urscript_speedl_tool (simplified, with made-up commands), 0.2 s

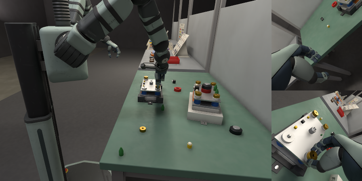R 119 307 847, -1 100 0, 17 0 98, 18, tips 13 24 104, 20 55 105, 5 54 105, -8 34 49. L -164 232 1282, 1 100 0, -100 1 -3, 37, tips 12 -15 105, 20 -64 105, 5 -64 105, -8 -34 55. Base. Camera 1248, 0 37 93, 100 -1 0

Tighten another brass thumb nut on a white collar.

right: speedl(in_tool([0.005, -0.005, -0.001, 0.04, 0.02, 1.95]), a=5)
right: rq_move(246)
right: set_thumb([0.002, -0.010, 0.005])
right: set_index([-0.001, 0.011, 0.006])
right: set_middle([0.001, 0.007, 0.006])
right: set_ring([0.000, 0.000, 0.000])
left: speedl(in_tool([0.000, 0.000, 0.000, 0.00, 0.00, 0.00]), a=5)
left: rq_move(137)
left: set_thumb([0.000, 0.000, 0.000])
left: set_index([0.000, 0.000, 0.000])
left: set_middle([0.000, 0.000, 0.000])
left: set_ring([0.000, 0.000, 0.000])
set_base([0.000, 0.000, 0.00])
